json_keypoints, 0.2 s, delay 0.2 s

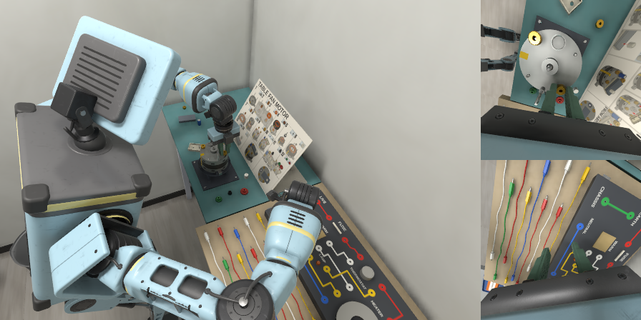R 497 -356 1012, -1 -1 -100, 86 52 -1, 42. L 498 66 996, 0 -1 -100, 100 2 0, 18. Base. Camera 158 -609 1794, 35 56 -75, 87 -50 3
{"right": {"points": [497.7, -354.7, 1132.3, 470.1, -371.6, 1012.7, 523.0, -339.7, 1011.9]}, "left": {"points": [498.6, 67.1, 1115.8, 517.2, 66.3, 995.8, 479.7, 65.6, 995.9]}, "base": [0.0, 0.0, 0.000]}

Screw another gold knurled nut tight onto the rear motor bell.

{"right": {"points": [497.6, -354.4, 1132.6, 470.0, -371.3, 1013.0, 522.9, -339.4, 1012.2]}, "left": {"points": [499.1, 66.9, 1116.8, 505.6, 58.5, 996.8, 493.1, 74.2, 996.8]}, "base": [0.1, 0.0, 0.000]}
